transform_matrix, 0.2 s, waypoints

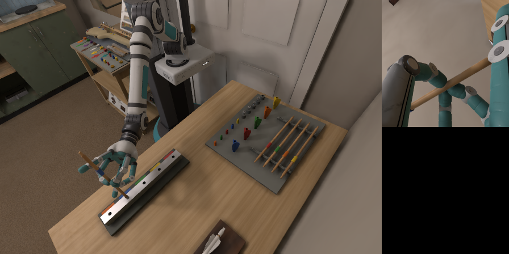R 598 -644 187, 66 -75 -4, 75 66 1, 4, tips 0 -11 132, 96 -31 142, 6 8 132, -6 8 131, -99 -33 140. Base. Camera 977 -563 718, -55 34 -76, 63 76 -11
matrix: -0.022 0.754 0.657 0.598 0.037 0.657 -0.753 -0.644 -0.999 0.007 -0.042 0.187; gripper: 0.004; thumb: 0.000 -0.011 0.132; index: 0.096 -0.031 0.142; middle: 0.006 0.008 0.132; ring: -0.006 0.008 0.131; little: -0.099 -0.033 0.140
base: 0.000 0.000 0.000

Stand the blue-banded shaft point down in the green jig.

matrix: -0.023 0.754 0.657 0.598 0.037 0.657 -0.753 -0.644 -0.999 0.007 -0.042 0.186; gripper: 0.006; thumb: 0.000 -0.012 0.132; index: 0.097 -0.031 0.142; middle: 0.006 0.009 0.132; ring: -0.007 0.009 0.131; little: -0.100 -0.033 0.141
